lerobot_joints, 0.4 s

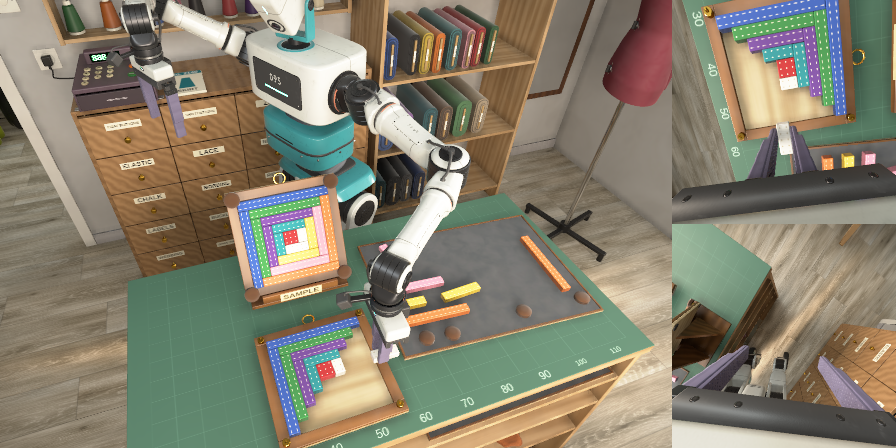R joints 125 30 -99 94 -59 97 -116, 424 -117 344, 0 0 -100, 0 -100 0, 128. L joints 66 81 -73 69 -90 83 140, 397 630 79, 0 -1 -100, -45 -89 1, 23. Torso joints 393. Base. Camera 835 945 939, -51 -53 -68, -72 70 0
{"right_j1.pos": 125.5, "right_j2.pos": 29.5, "right_j3.pos": -99.0, "right_j4.pos": 94.4, "right_j5.pos": -58.8, "right_j6.pos": 96.6, "right_j7.pos": -115.6, "right_grip.pos": 100, "left_j1.pos": 66.4, "left_j2.pos": 81.4, "left_j3.pos": -73.2, "left_j4.pos": 68.7, "left_j5.pos": -90.5, "left_j6.pos": 82.8, "left_j7.pos": 139.8, "left_grip.pos": 18, "t1.pos": 392.9, "forward.pos": 0.0, "left.pos": 0.0, "turn_left.pos": 0.0}

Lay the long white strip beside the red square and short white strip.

{"right_j1.pos": 125.5, "right_j2.pos": 29.5, "right_j3.pos": -98.9, "right_j4.pos": 94.3, "right_j5.pos": -58.7, "right_j6.pos": 96.7, "right_j7.pos": -115.7, "right_grip.pos": 100, "left_j1.pos": 74.8, "left_j2.pos": 65.1, "left_j3.pos": -78.3, "left_j4.pos": 53.9, "left_j5.pos": -94.0, "left_j6.pos": 84.6, "left_j7.pos": 142.6, "left_grip.pos": 0, "t1.pos": 392.1, "forward.pos": 0.0, "left.pos": 0.0, "turn_left.pos": 0.0}
